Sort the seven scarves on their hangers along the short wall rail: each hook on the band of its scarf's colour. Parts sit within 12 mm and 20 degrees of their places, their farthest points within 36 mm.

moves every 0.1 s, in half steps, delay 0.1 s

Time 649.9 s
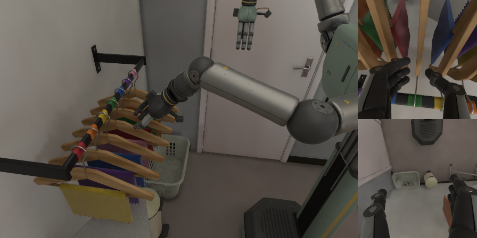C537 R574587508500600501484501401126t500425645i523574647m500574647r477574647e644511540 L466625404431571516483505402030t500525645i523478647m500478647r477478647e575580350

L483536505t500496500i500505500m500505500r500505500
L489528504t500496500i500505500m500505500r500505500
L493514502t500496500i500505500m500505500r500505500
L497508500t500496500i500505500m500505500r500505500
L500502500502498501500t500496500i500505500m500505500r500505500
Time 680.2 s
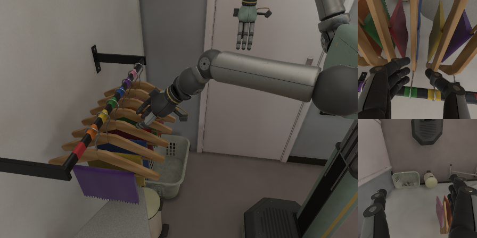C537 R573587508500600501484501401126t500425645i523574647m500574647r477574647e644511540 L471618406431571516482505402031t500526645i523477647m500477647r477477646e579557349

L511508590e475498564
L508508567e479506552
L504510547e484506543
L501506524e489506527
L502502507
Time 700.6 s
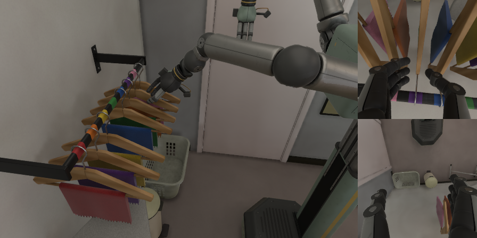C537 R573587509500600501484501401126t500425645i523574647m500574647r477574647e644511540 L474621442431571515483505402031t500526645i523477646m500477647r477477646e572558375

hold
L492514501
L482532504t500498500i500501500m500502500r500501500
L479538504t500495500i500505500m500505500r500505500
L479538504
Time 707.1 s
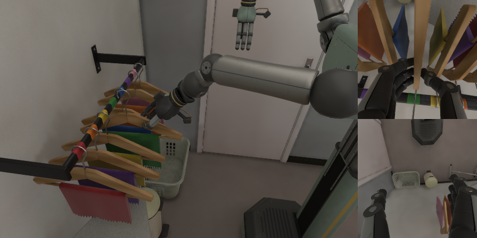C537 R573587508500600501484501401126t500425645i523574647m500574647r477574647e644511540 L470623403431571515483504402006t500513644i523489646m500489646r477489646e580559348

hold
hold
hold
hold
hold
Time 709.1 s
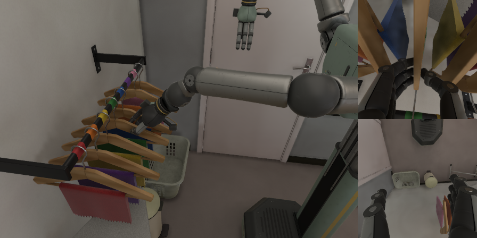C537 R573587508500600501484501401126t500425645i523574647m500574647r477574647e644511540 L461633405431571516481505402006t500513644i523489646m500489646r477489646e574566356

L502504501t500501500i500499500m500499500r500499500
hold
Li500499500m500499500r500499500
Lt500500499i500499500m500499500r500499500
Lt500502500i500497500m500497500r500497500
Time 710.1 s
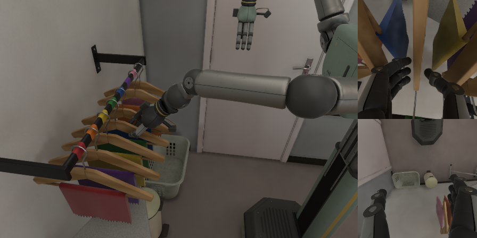C537 R573587508500600501484501401126t500425645i523574647m500574647r477574647e644511540 L461633405431571516482505402030t500525645i523477647m500477647r477478647e574566356

L514480498r500499500
L524460496
L536440490e517464478
L542428479e525458469
L528446448e525476461
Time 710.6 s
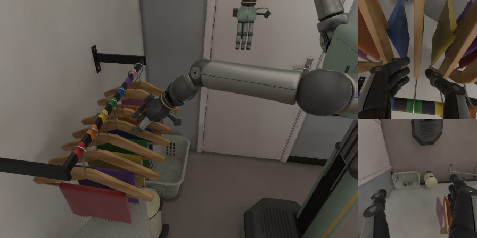C537 R573587508500600501484501401126t500425645i523574647m500574647r477574647e644511540 L467622403431570516482505402031t500525645i523477647m500477647r477477647e579559349

L509470418e523494457
L495490399e519506459
L487498398500498500500e517510465
L483504402e511512476
L484508416
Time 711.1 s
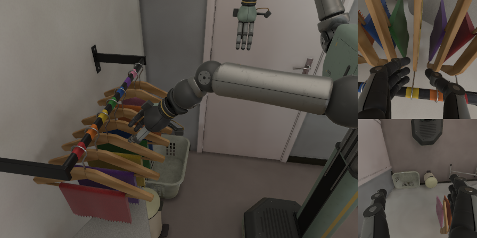C537 R573587508500600501484501401126t500425645i523574647m500574647r477574647e644511540 L466619377431571516482505402031t500525645i523477647m500477647r477477647e585559338

L487508436
L491508457
L495506481
hold
hold
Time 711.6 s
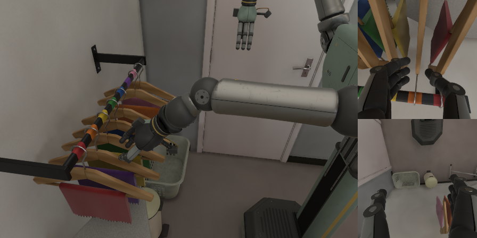C537 R573587508500600501484501401126t500425645i523574647m500574647r477574647e644511540 L463621367431571516482505402031t500525645i523477647m500477647r477477647e585562336

hold
hold
L504496501
L506494499
hold
hold
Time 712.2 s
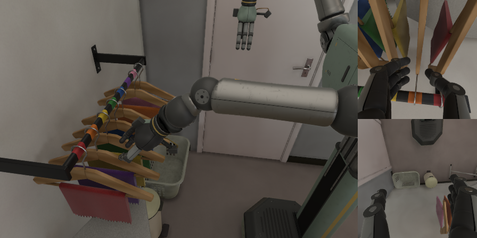C537 R573587508500600501484501401126t500425645i523574647m500574647r477574647e644511540 L463621367431571516482505402031t500525645i523477647m500477647r477477647e586562336

hold
L496514505
L487530507t500498500i500503500m500503500r500502500
L479538507t500495500i500506500m500506500r500505500
L478538505500498500500r500505500
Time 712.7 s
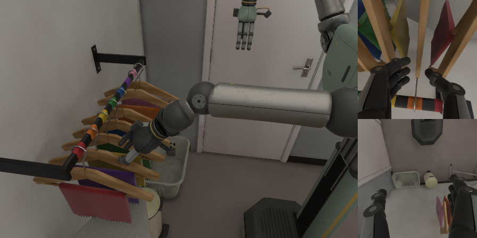C537 R574587508500600501484501401126t500425645i523574647m500574647r477574647e644511540 L460626367431571516483505402027t500524645i523479647m500479647r477478647e583565339

L482534506t500495500i500506500m500506500r500505500
L488524506t500495500i500506500m500506500r500505500
L495514503t500495500i500506500m500506500r500505500
L499508502t500495500i500506499m500506499r500505500
Lt500495500i500506499m500506499r500505500
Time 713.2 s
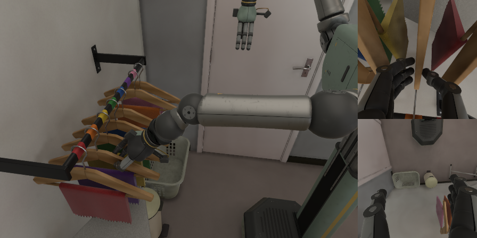C537 R573587508500600501484501401126t500425645i523574647m500574647r477574647e644511540 L456633368431571515483505402012t500517645i523487647m500488647r477486647e580569343

Lt500495500i500506500m500506500r500505500
Lt500501500i500501500m500501500r500506500
Lt500499500i500501500m500501500r500501500
Lt500488495i500505497m500506497r500505497
Lt500478489i500511495m500511495r500509495
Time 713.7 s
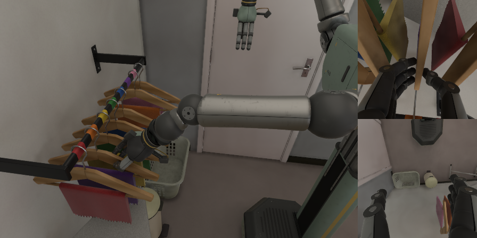C537 R573587508500600501484501401126t500425645i523574647m500574647r477574647e644511540 L456633368431571515483505402009t500516645i523490647m500490647r477489647e579569343

Lt500472485i500515493m500515493r500513494
hold
hold
Lr500513494
L506486502
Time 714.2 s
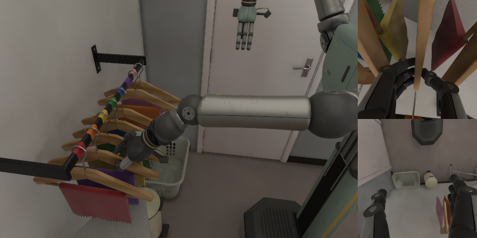C537 R573587508500600501484501401126t500425645i523574647m500574647r477574647e644511540 L456633368431571515483505402006t500514644i523491646m500490647r477490646e579569343

L509476502
L511470499
L517468498
L520468498
L520468498e508482493
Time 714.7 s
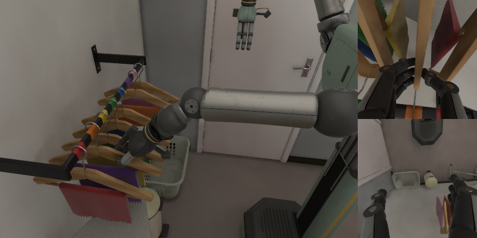C537 R573587508500600501484501401126t500425645i523574647m500574647r477574647e644511540 L458627368431571515483505401006t500514644i523491646m500490647r477490646e582565340

L524474499502502501500e513480487
L527478498e514488483
L525486497e510498485
L521492499499500502500
L512494501
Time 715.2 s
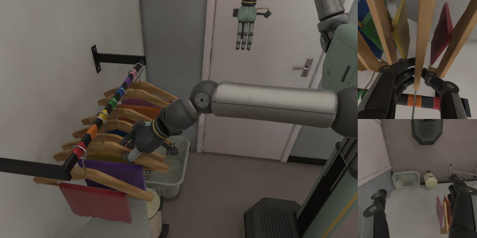C537 R573587508500600501484501401126t500425645i523574647m500574647r477574647e644511540 L464623367431571516483505402006t500514644i523491646m500490647r477490646e586562335

hold
hold
hold
L527492498
L556486493
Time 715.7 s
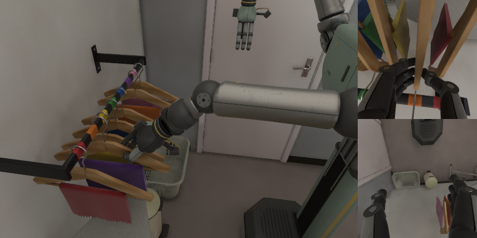C537 R573587508500600501484501401126t500425645i523574647m500574647r477574647e644511540 L466623367431571516482505402006t500514644i523491646m500490647r477490646e588562333

L583480489
L597478487
L608478486e567502438
L607478487e570504443
L606480489
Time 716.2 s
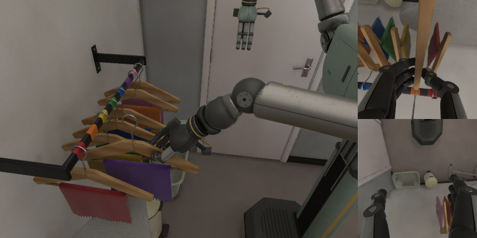C537 R574587508500600501484501401126t500425645i523574647m500574647r477574647e644511540 L491618363430570516483505402006t500514644i523491646m500490647r477490646e606563314

L607482487
L608484486
L610484487
L613486490
L611486496
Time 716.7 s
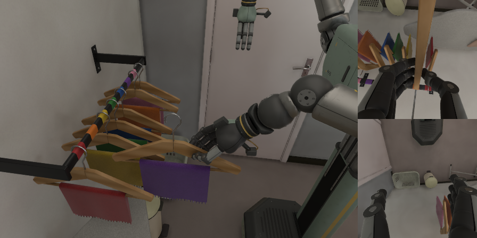C537 R573587508500600501484501401126t500425645i523574647m500574647r477574647e644511540 L521614359431570516482505402006t500514644i523491646m500490647r477490646e627573302

L603486518
L595490544
L567494573
L544496596
L528498609498500499500e423416536
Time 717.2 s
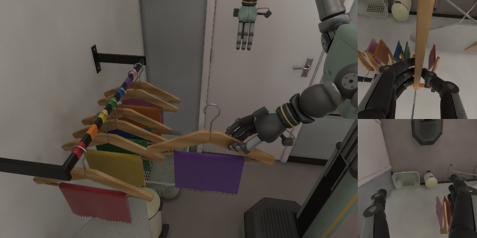C537 R574587508500600501484501401126t500425645i523574647m500574647r477574647e643511540 L542612373431570516483505402006t500514644i523491646m500490647r477490646e629573301

L520498610t500475487m500515493r500514494
L518496606
L521498606
L521498609e413406600
L518498609e429396619
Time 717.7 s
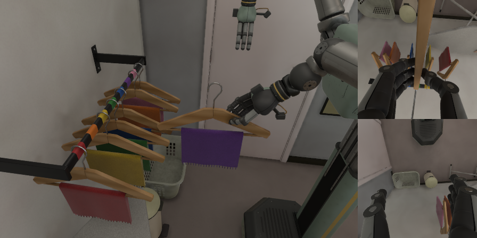C537 R573587508500600501484501401126t500425645i523574647m500574647r477574647e643511540 L546612402431571516483505402006t500514644i523491646m500490647r477490647e605548321

L510498610e438408627
L497498604e445442622
L470502596e445474605
L441504578e454502578
L418506550e464522543
